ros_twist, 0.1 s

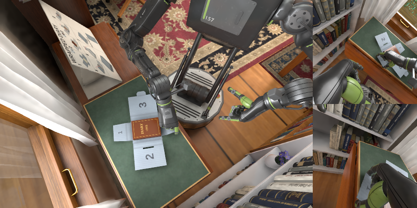R 467 30 24, -11 12 -99, 78 62 -1, 42, tips 15 8 124, 15 87 125, 6 44 68, -10 42 60, -21 40 55. L 353 179 179, -22 -81 -54, -78 -19 60, 69, tips 15 10 124, 15 -104 124, 6 -43 74, -10 -40 66, -21 -39 60. Base. Camera 705 87 798, -34 -21 -92, -49 87 -2

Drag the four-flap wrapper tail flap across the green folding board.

right_twist: {linear: {x: 0.022, y: 0.069, z: 0.002}, angular: {x: -0.04, y: 0.02, z: -0.23}}
right_gripper: {position: 0.027}
right_thumb: {thumb_x: -0.001, thumb_y: -0.015, thumb_z: 0.000}
right_index: {index_x: -0.009, index_y: 0.025, index_z: 0.008}
right_middle: {middle_x: 0.000, middle_y: 0.000, middle_z: 0.000}
right_ring: {ring_x: 0.000, ring_y: 0.000, ring_z: 0.000}
right_little: {little_x: 0.000, little_y: 0.000, little_z: 0.000}
left_twist: {linear: {x: 0.000, y: 0.000, z: 0.000}, angular: {x: 0.00, y: 0.00, z: 0.00}}
left_gripper: {position: 0.069}
left_thumb: {thumb_x: 0.000, thumb_y: 0.000, thumb_z: 0.000}
left_index: {index_x: 0.000, index_y: 0.000, index_z: 0.000}
left_middle: {middle_x: 0.000, middle_y: 0.000, middle_z: 0.000}
left_ring: {ring_x: 0.000, ring_y: 0.000, ring_z: 0.000}
left_little: {little_x: 0.000, little_y: 0.000, little_z: 0.000}
cmd_vel: {linear: {x: 0.000, y: 0.000}, angular: {z: 0.00}}
